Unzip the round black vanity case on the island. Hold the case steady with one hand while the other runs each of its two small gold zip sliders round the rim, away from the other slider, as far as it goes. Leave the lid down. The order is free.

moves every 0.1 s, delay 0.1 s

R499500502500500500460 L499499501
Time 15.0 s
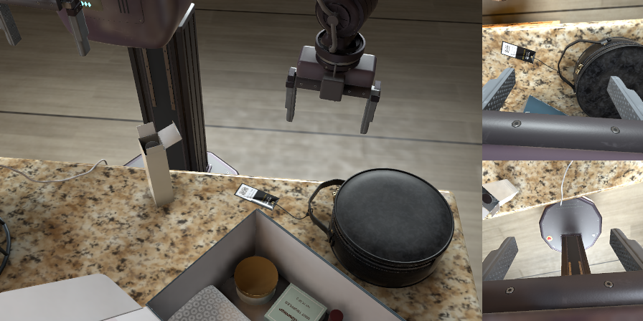C548 R422621417500600500403500525110e365555467 L532648400500600500597500475110e541566475

R502500501500495498460e500499501 L502500500499499500500
R506501499499486495460 L507503498497497500500
R512503499498476492500 L513507496495494500500
R519506498497467488500 L518510493494491500500
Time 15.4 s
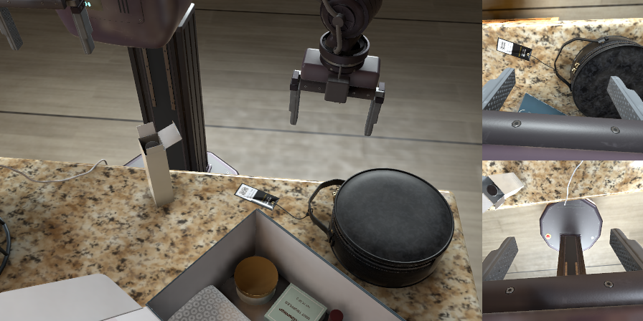C548 R425621416507600500400507504100e362556467 L535649399500600496598499480110e543568476

R526507499495464484460e478514490 L522512488493489500500
R529509500493466482460e475517489 L525514486492488500500
R532509502490468481469 L526515484492487500500
R534510504489470480500 L526516483492485499500
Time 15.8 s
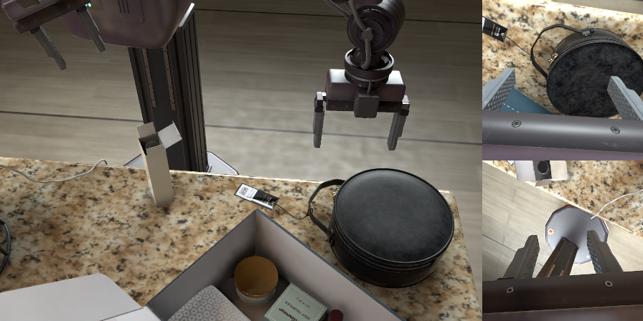C548 R438626415532595499417528452042e351563462 L546656392501599485600499498110e548574477

R535511505487472480500 L526516480492483499500
R536511505485473479500 L524514477493482500500
R531509505485478482500 L520511479495484500500
R523507504488484486500e493516492 L515509484497488499500
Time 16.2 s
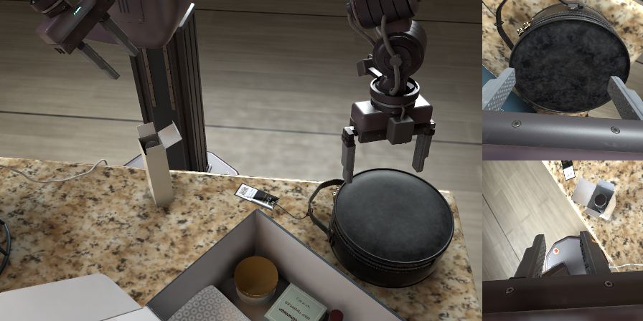C548 R453631417558581498452532418040e344575456 L557663381506597477597500524110e552581472

R513504504492490491500 L508505491498492499500
hold
hold
R499499502 L499498502
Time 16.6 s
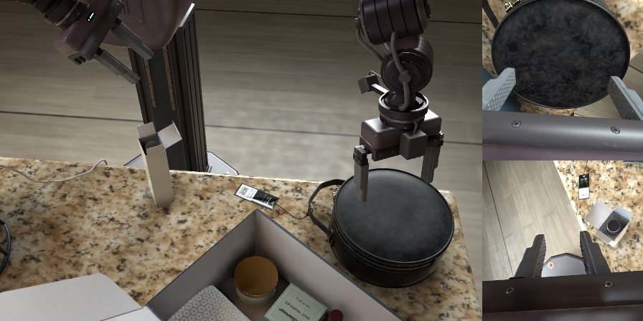C548 R457632417565576498462529412040e342577455 L559664379508597475595500531110e552582470

hold
hold
hold
L498498502
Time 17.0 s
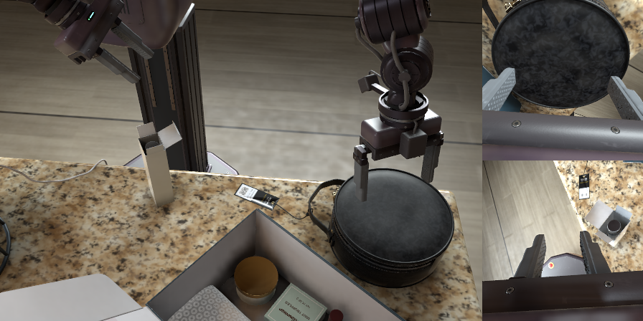C548 R457632417565576498462530412040e342577455 L559664379508597475595500531110e552582470

R498499502
hold
hold
R500500502 L499500501
R502501502498499499500 L499505501
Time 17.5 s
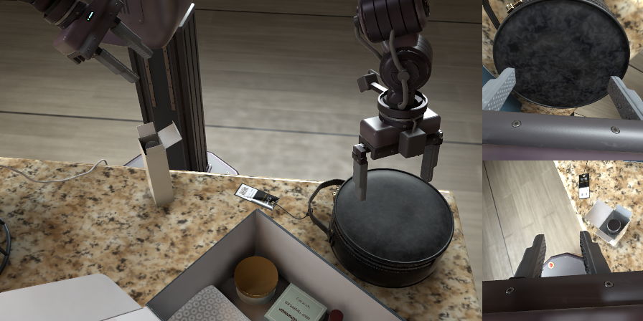C548 R457632417565576498462530412040e342577455 L559664379508597475595500531110e552582470

R504501502497497498500 L499511500
R505502502496496497500 L499516499
R507503502495495496500 L500518499499501500500e502505494
R507503502495496496500 L499515501
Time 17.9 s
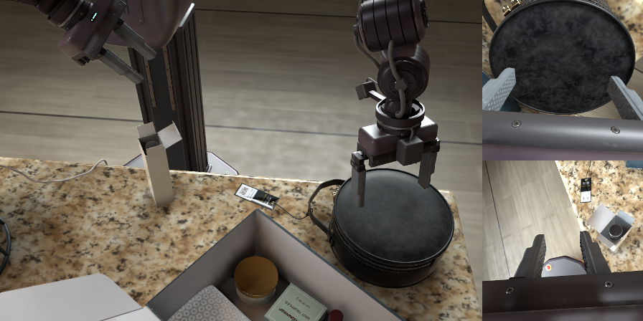C548 R459633418567574497467526409040e342578454 L559670378508597475595500530110e553585468

R505502503496497496500 L499510503
R504502503497497497500 L499507503
R505502502496497498500 L499508504
R507503501495496497500 L498510504
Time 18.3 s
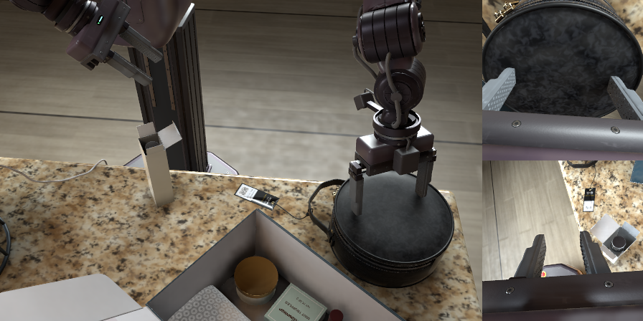C548 R461634418571570496474522406040e342580453 L559673378508596473595500530110e554585468

R509503501494495495500 L498512505
R509502501494496495500
R508502501494497496500 L497512505
R509502502494496496500 L493512508503504501500
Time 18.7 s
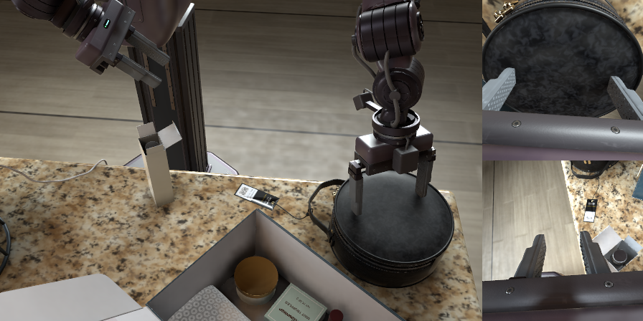C548 R465635418575565495481515403040e342582451 L559673378509596473595500530110e554585469

R510502502493496496500 L487512511504509501500
R512504502491495495500 L479513515505514501500
R514505504489494493500e504506494 L473513518505518501500
R515506504488495493500 L472512519505520501500
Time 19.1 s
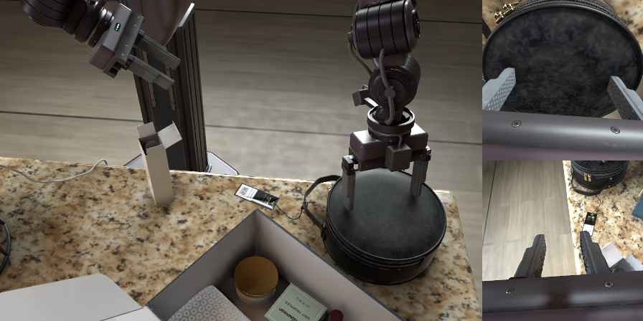C548 R471637419580559493489503401040e343585448 L554673381505596474599500516110e553583471

R516506503488495493500 L473512519506520501500
R517506503488495493500 L473512517505520500500
R517505503488497493500 L473512517504519500500
R516506504488497494500 L473512518503519500500
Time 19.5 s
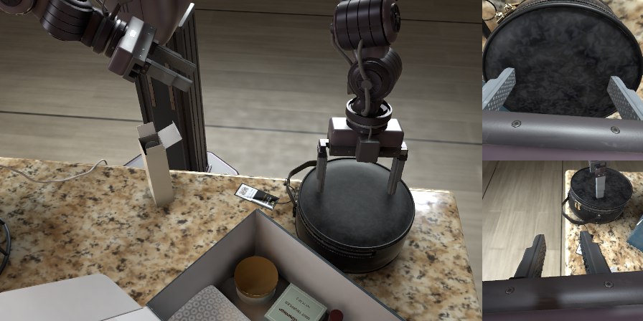C548 R478640420587549489496485401040e346589445 L543673386497597477599500488110e552581473

R515506504488497494500 L474512518503519500500
R512505504490499495500 L478512515503516500500
R508504503493500497500 L483512512503511499500
L489512509503506500500
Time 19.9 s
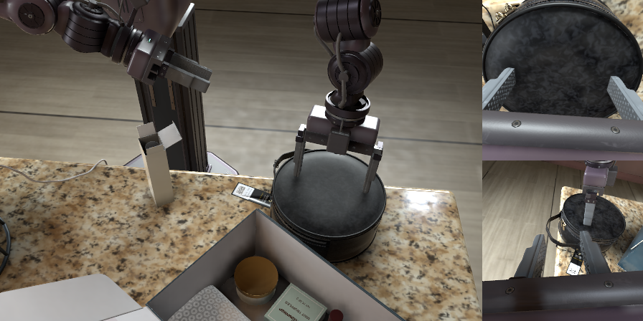C548 R484643421590540484497470405040e350593441 L534673391493598479593500464110e551579475

R501500501
R500499501500500499500
hold
hold
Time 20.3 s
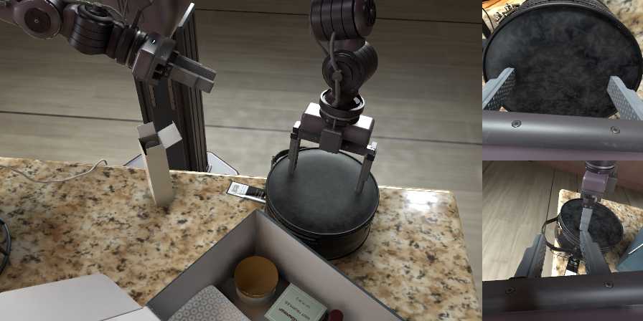C548 R485643422591539484497468405040e350594441 L533673391492598480593500462110e551579475

hold
R509503501496501498500e510502496 L496509506
R519506502492502495500e519507491 L496504505
R525508503491504495500 L499488502499500501500
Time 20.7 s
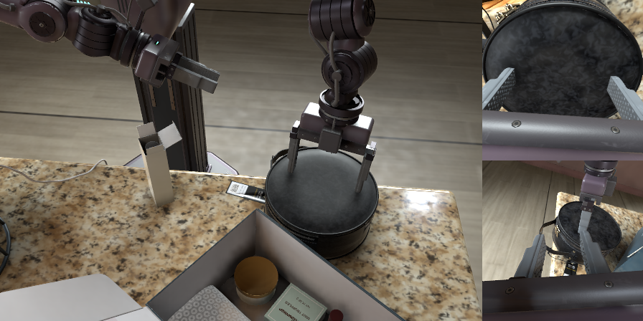C548 R489644422592534480494463407040e354595439 L533673392492598481592500462110e551579475

R526508502492505495500 L502472501496498502460e495490516
R526508501494507495500 L503471508498491504460e495491520
R527509500496508495500 L502481518502484506460e497496518
R526510495498509495500 L503490523505479507500
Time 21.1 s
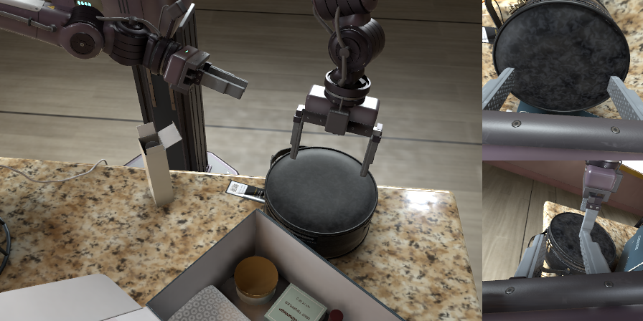C548 R502649421591525468482455413040e367602434 L534663395489597479597505475107e549576484

R523512489501511496500 L503495525506476507460
R519515484506513496500 L503496526507475507460
R517517482510515496500e527526498 L502495526508476507460
R516518480514514496500e524528499 L497494524508480506460
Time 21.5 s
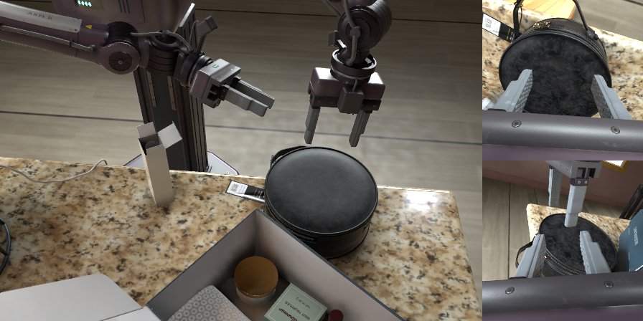C548 R511655414585523453463464415040e379613432 L536661406486598484598516513070e548577492

R514517479518512496500e518531501 L491495522507485505460
R509514477520511497500e513528502 L487497519506489504460e503506506
R505511477519511498500e511524503 L487499516505492503460e506513504
R501508481516509499500e508518503 L489499512504496502469e505509502
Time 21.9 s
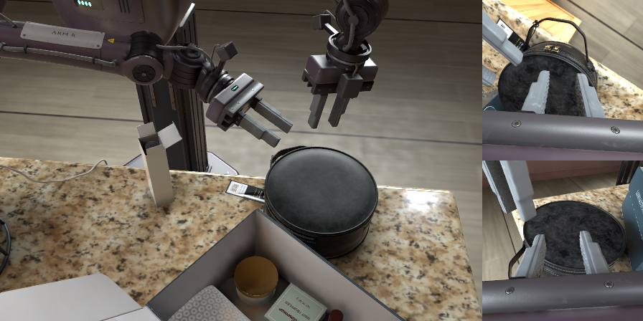C548 R516662403577533446446490416040e385625432 L532660414482598490592520533017e549579496

R498506488512506499500 L493499509502498501500
R497503494506503499500 L496499505501499501500
R498501499
L499500501
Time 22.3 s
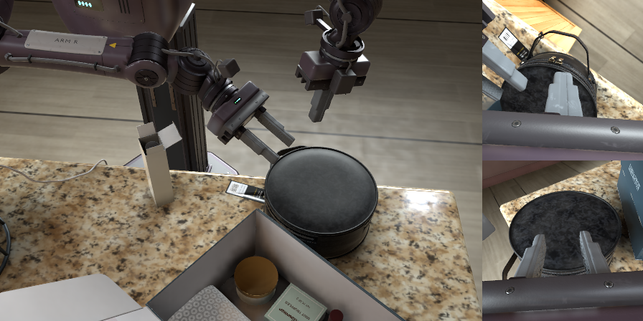C548 R515664399575539446441501419040e385629433 L530660416481598492591521535000e549580497

hold
hold
hold
R499498502
hold
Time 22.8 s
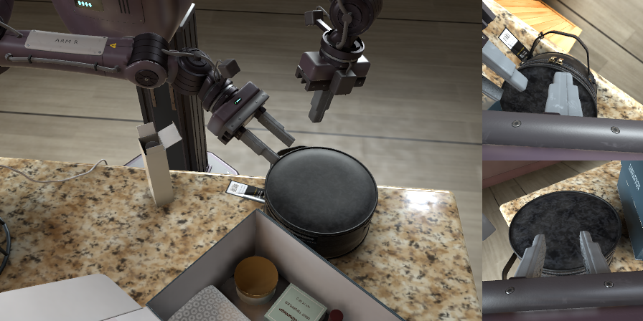C548 R516664399575539446441500419040e385629433 L530660416481598492591521535000e549580497

R500498502
hold
hold
hold
R500505499500501501500 L498505500500501499500
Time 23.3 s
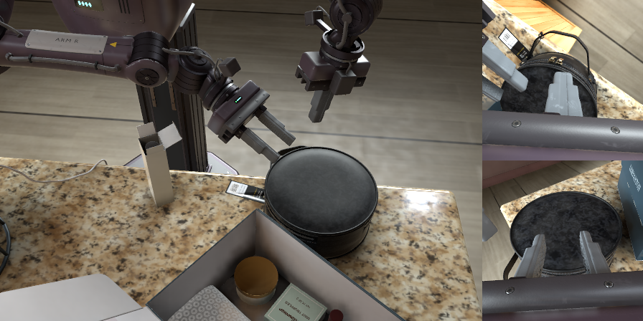C548 R516664400575539446441500419040e386629433 L530660416481598492591521535000e549580497

R502512498501501502500 L496512499500503498500
R502518498 L495521498500505497500
R501522499501500501500e506505502 L494528498500506496500
R498521500 L494528498500506496500
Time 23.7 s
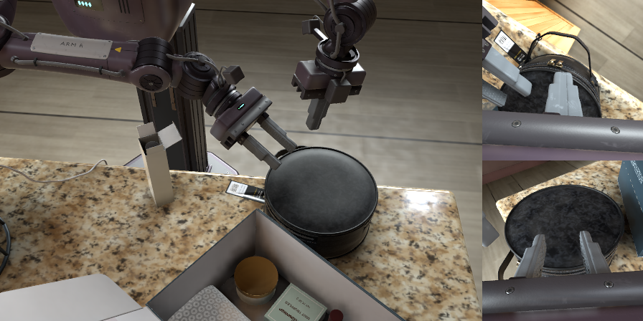C548 R517670398573541446440500420040e388631434 L529668415484598494594517530000e552582491

R497516503500500501500 L495524499500505497500
R495517503 L497518499500504498500
R496518501 L498514499501503498500
L500508499
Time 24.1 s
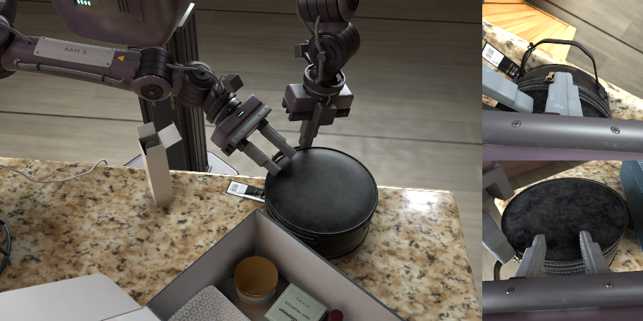C548 R516672399574538445440500420040e388632434 L527677415488599495596513523000e554584485

L501506499501501499500
L503506500502502500500
L506506500502503500500
L510506500502505499500
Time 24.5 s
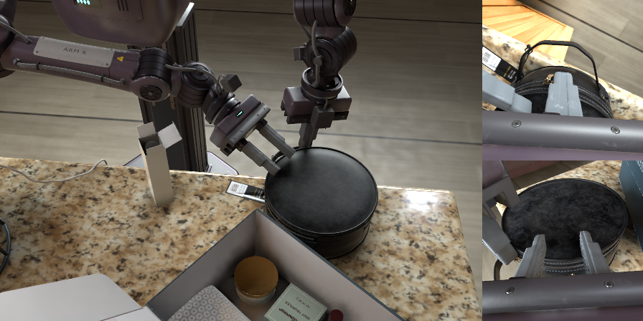C548 R516672399574537445440500420040e388632434 L527677415489599496597512520000e554584484

L514506500501509499500
L517506499500515498500
L519506498500520498500
L522506496500525498500
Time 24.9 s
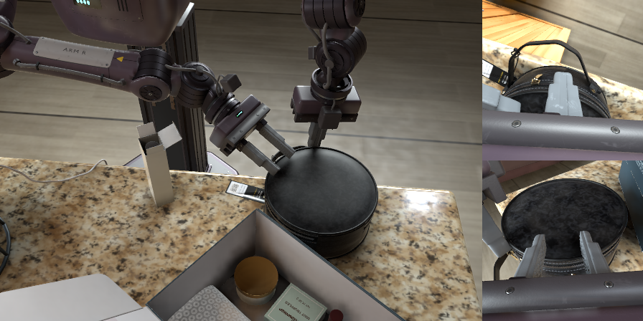C548 R516672399575537445440500420040e388632434 L533677415491600498600509502000e553582484

L525506494500529498500
L526506491500530499500
L526506488501530500500
L525506485501530501500
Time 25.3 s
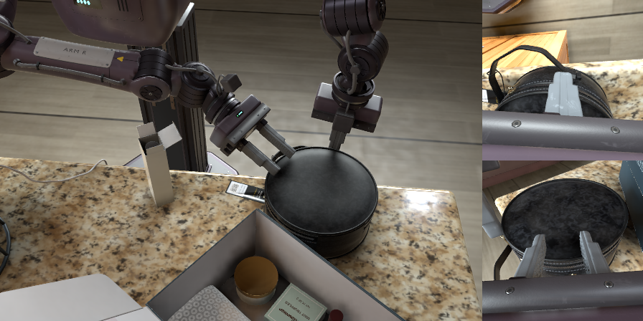C548 R516672399575537445440500420040e388632434 L543677412492600502591508460000e551579478

L523506483501530501500
L520506480501530501500e497499471
L518506479501530500500e495499469
L516506477500529500500e494500470
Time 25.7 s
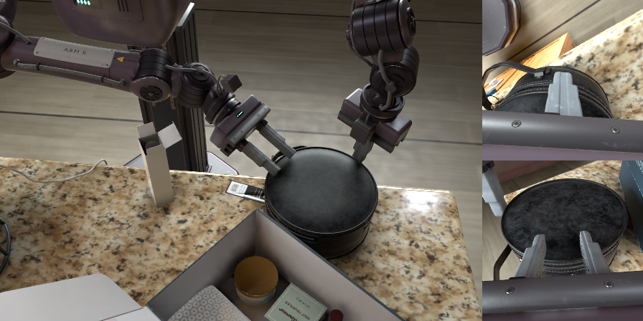C548 R516672399574537445440500420040e388632434 L553677404493600507564510424000e550578466

L513506476500528500500
L510506476499527501500
L508506476499526502500
L505506475499526503500
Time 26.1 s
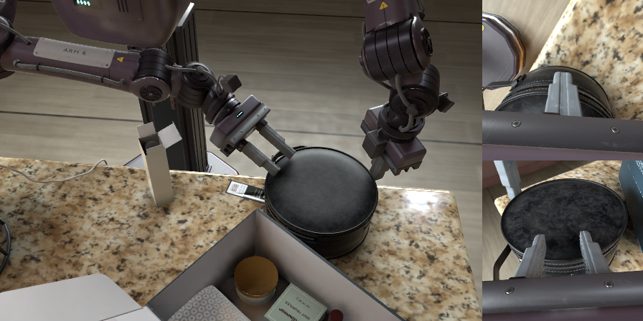C548 R516672399574537445440500420040e388632434 L558677394495599508527510404000e545578454

L503506473498527504500
L500506472497528504500
L497507472495529503500
L493507472493530503500
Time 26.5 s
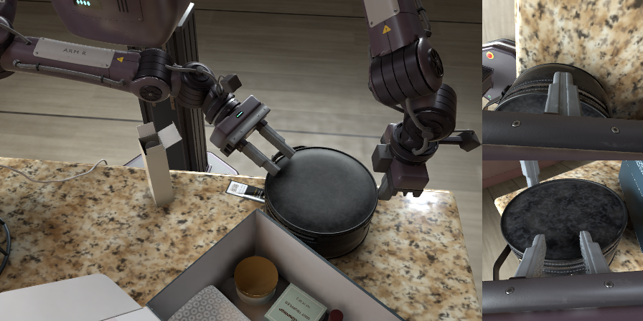C548 R516672399574537445440500420040e388632434 L558678382492599508485507401000e540578443

L491506474493530503500
L489506478493527502500
L489506481493523502500
L489506485494519502500
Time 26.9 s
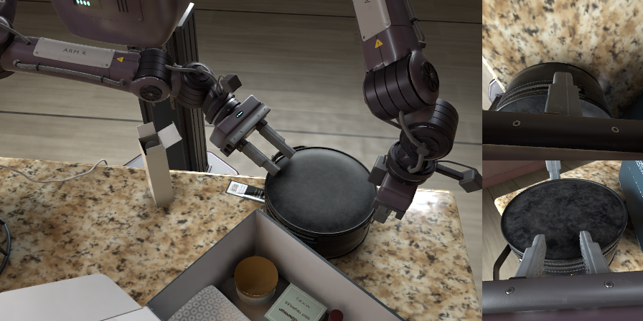C548 R516672399574537445440500420040e388632434 L553678372490599502446496416000e537578439

L490506488495515501500
L492506491496511501500
L495506494497508501500
L496506496
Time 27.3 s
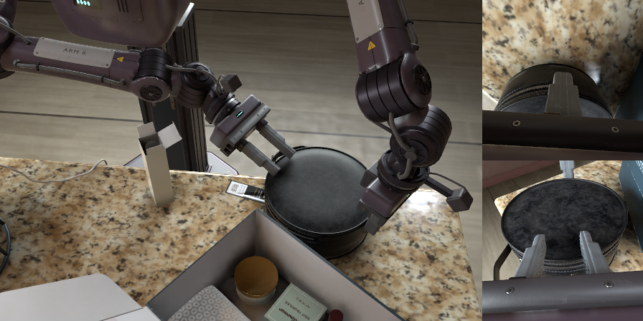C548 R516672399575538445440500420040e388632434 L550678368488599498430490429000e536577439

hold
R497518498
L496506496
L496505496498500501500
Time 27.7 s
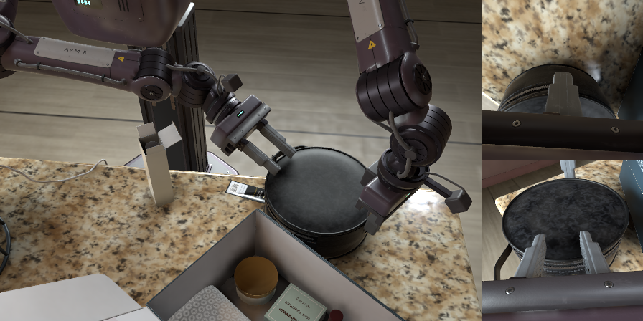C548 R517672399574538445440500420040e388632434 L550678368488599498428490431000e536577438

L498502497497499502500
R498517499 L500497500495499502500
R499511499 L502486501494498503500
R499503499 L504473503493498503500
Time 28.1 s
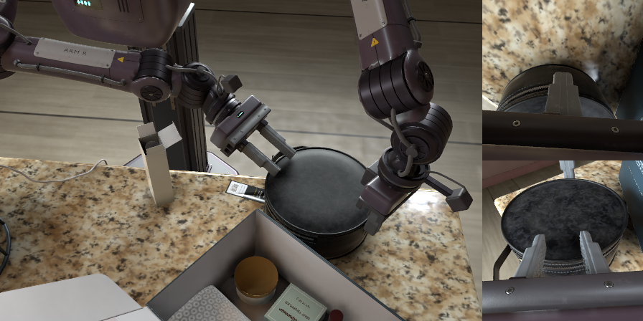C548 R517672399574538445440500420040e388632434 L550676367486599494429486431000e539576444

R497490502e500494499 L506462506494500503500
R495477507502499502500e497489498 L505458510494502502540
R493473516501497500500 L490467514494506499540
R492482523501496498500 L473483518495511496540e495484523
